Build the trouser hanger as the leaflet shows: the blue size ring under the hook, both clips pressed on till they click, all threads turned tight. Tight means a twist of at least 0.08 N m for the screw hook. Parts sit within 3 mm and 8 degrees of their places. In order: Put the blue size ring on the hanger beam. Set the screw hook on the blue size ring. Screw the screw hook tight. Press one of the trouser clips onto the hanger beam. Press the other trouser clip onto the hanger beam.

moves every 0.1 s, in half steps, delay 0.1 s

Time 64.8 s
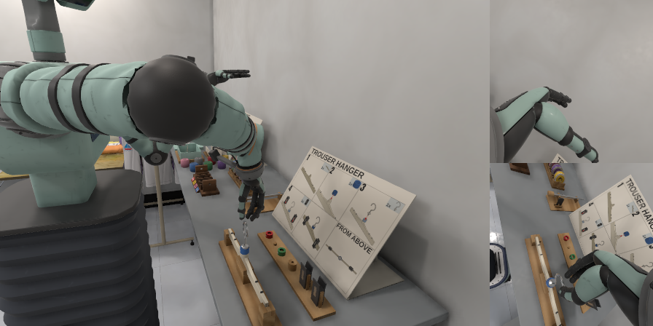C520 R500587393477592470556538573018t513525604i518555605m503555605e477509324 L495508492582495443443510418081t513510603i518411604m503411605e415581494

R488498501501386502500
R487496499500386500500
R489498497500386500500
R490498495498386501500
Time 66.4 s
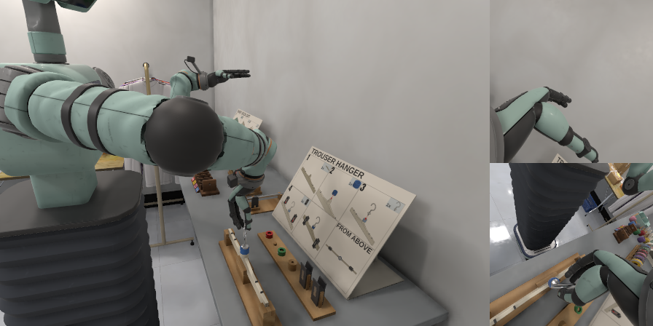C520 R499594393518592466455538581020t512523604i518556605m503556606e478520327 L495508492582495443443510418081t513510603i518411604m503411605e416581494

R507496502501618498500
R507496502501618498500t501501500m500500499
R508498498502616499500
R507498496502616499500m500499499
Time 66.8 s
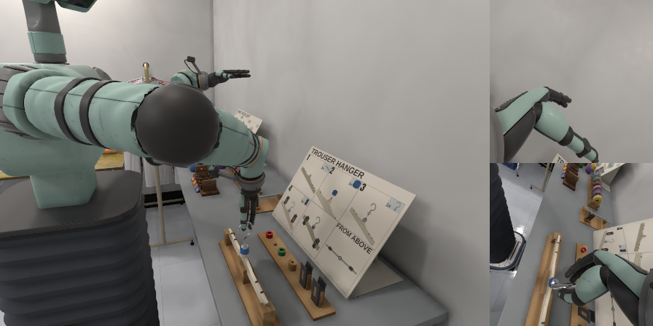C520 R500594393486592464535539585021t512522604i518556605m503556605e477516325 L495508492582495443443510418081t513510603i518411604m503411605e416581494

R505496494501616498500
R505496494501614498500
R503496495501606498500m500499500
R500498494500592500500t501501501
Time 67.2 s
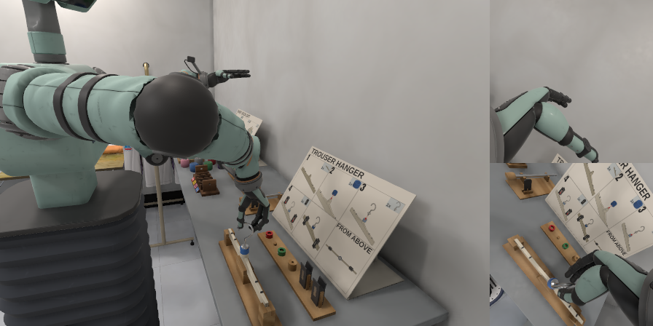C520 R501594392464593488588538529020t512523604i518556605m503556605e477514325 L495508492582495443443510418081t513510603i518411604m503411605e416581494

R498496494500578500500
R499496496499568498500
R498498499499556498500m500499500
R498498499500548500500t502502499
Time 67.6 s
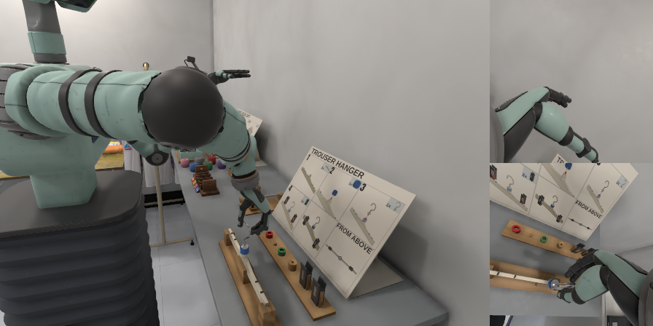C520 R501593392464593509590537476021t511522605i518556605m504556605e479512327 L495508492582495443443510418081t513510603i518411604m503411605e416581494

R497498497500540500500m500498500
R498498499500530500500t504503499
R498498501500526500500
R498498501498526501500
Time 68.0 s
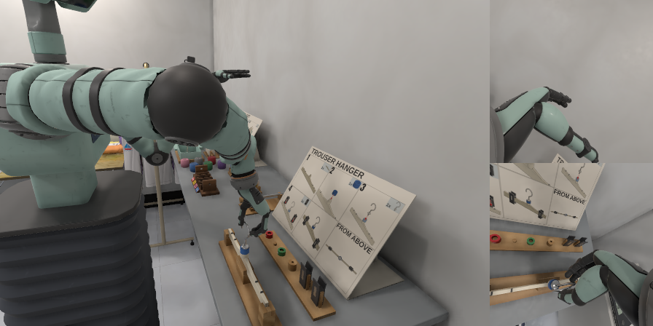C520 R501593392468593519580537453022t511522605i518556605m504557605e479511329 L495508492582495443443510418081t513510603i518411604m503411605e416581494

R498498501498522501500t505504499m499497500
R499498502500518500500
R498498501500512500500t506504499
Rm499496499
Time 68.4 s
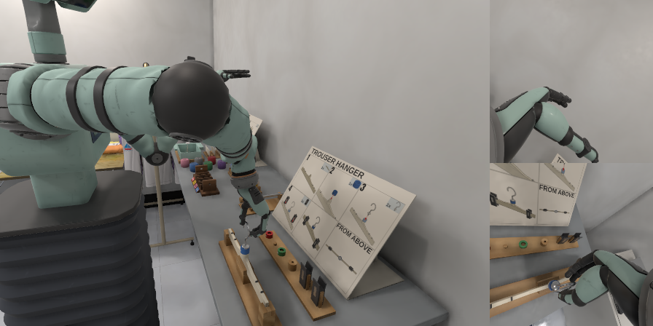C520 R502593392472593523572537441022t510521604i518556605m504557606e480510331 L495508492582495443443510418081t513510603i518411604m503411605e416581494

R496498501t508505499
Rt508506499
R496498501501498502500t509503499i500503500m499499499
R495498504501476504500t510497499i500508500m499505499e499500498
R491498507501452504500t510496500m499506500
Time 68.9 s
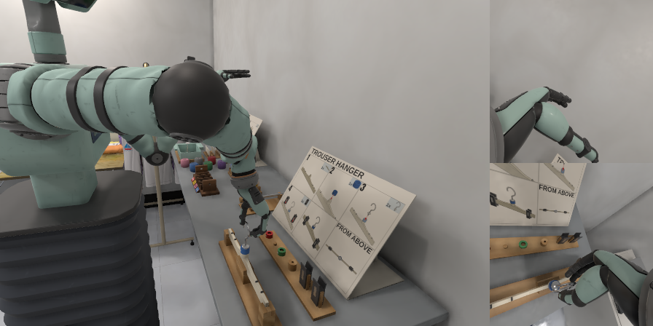C520 R502594392471593522574537444023t511521604i518557605m504557605e480510331 L495508492582495443443510418081t513510603i518411604m503411605e416581494

R490498507501448502500t508495500m499507500
R491498505500454500500t500496500
R495486504500462500500t495497500m500501500
R497474503500468500500t494498500
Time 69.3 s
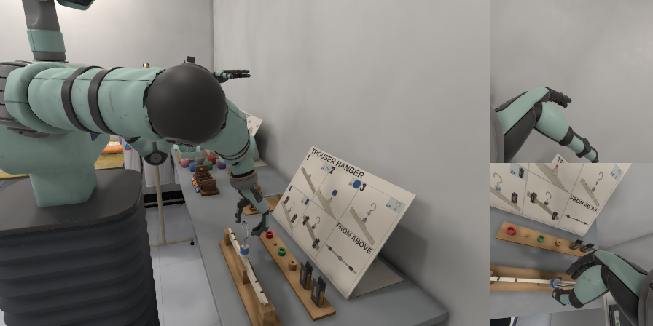C520 R500593393463593510589538474035t519516604i518563605m503564605e479511329 L495508492582495443443510418081t513510603i518411604m503411605e415580494

R497464503500470500500
R500460500502468499500t497500500
R518472491502474491500
R541486476501480481500
